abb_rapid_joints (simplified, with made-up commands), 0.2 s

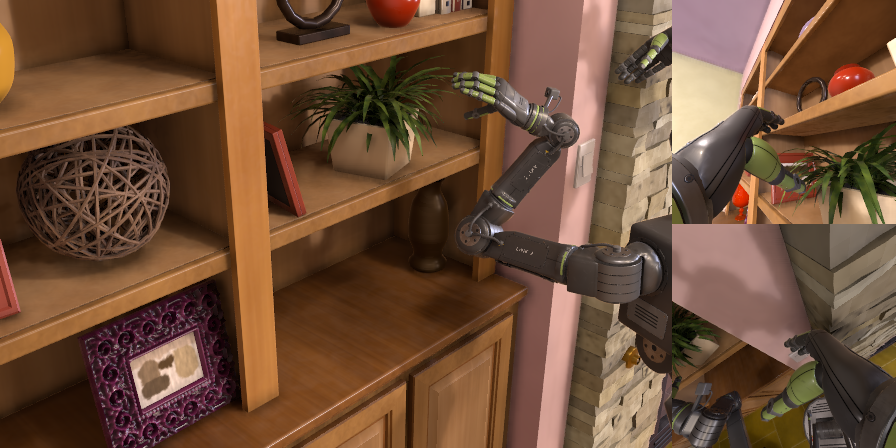R joints 143 31 -68 77 -67 99 -68, 354 -60 620, 5 81 -58, 87 -32 -37, 96, tips 15 -12 123, 21 106 124, 4 106 125, -13 107 122, -28 104 102. L joints 85 26 -26 122 -45 -104 33, 408 357 597, 71 68 -17, 21 -43 -88, 96, tips 15 8 124, 21 -102 125, 4 -102 125, -13 -102 122, -28 -102 104. Torso joints 448. Camera -1058 1343 1106, 82 -38 -42, -42 -91 -2
T_ROB_R: MoveAbsJ [143.3,31.4,-67.8,76.9,-66.7,99.0,-67.7], v10, fine, tool0;
T_ROB_R: g_MoveTo 96.0;
T_ROB_R: Set_thumb [14.9,-12.0,123.1];
T_ROB_R: Set_index [21.1,105.6,124.2];
T_ROB_R: Set_middle [3.9,106.3,125.3];
T_ROB_R: Set_ring [-12.6,106.7,121.6];
T_ROB_R: Set_little [-28.2,104.3,102.2];
T_ROB_L: MoveAbsJ [84.7,25.8,-25.9,121.5,-45.0,-104.1,33.3], v10, fine, tool0;
T_ROB_L: g_MoveTo 95.8;
T_ROB_L: Set_thumb [14.6,8.4,124.0];
T_ROB_L: Set_index [20.8,-102.4,125.2];
T_ROB_L: Set_middle [4.1,-102.3,125.1];
T_ROB_L: Set_ring [-12.7,-102.3,122.1];
T_ROB_L: Set_little [-27.5,-101.6,103.5];
Set_torso [447.7];

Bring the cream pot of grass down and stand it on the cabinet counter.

T_ROB_R: MoveAbsJ [143.3,31.5,-67.8,77.0,-66.7,99.0,-67.6], v10, fine, tool0;
T_ROB_L: MoveAbsJ [88.2,19.4,-28.2,115.0,-44.4,-105.6,26.6], v300, fine, tool0;
T_ROB_L: Set_thumb [15.0,7.8,124.4];
T_ROB_L: Set_index [20.7,-102.3,125.2];
T_ROB_L: Set_middle [3.9,-102.0,125.0];
T_ROB_L: Set_ring [-12.7,-102.4,122.1];
T_ROB_L: Set_little [-27.5,-101.8,103.4];
